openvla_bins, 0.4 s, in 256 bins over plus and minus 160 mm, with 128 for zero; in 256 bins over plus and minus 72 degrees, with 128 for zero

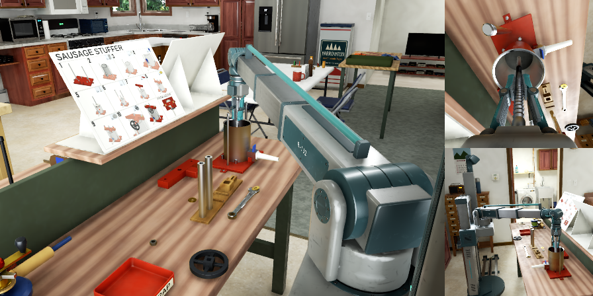R 60 -127 1442, 0 93 37, 75 25 -62, 13. Base. Camera 603, 0 -93 -37

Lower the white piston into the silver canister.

128 124 126 129 128 128 78 128 128 128
